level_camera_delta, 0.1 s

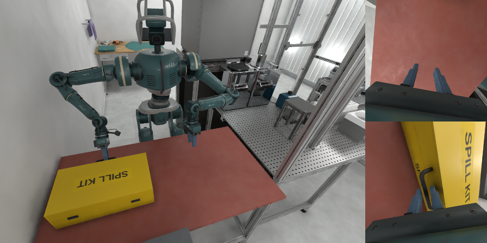R -392 745 624, 17 82 -55, 25 -57 -78, 21. L 76 666 691, 5 98 -21, -42 21 88, 39. Base. Camera 843, 2 60 80, 100 -4 0

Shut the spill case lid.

R499494504 L500500500500500500507 B500500500
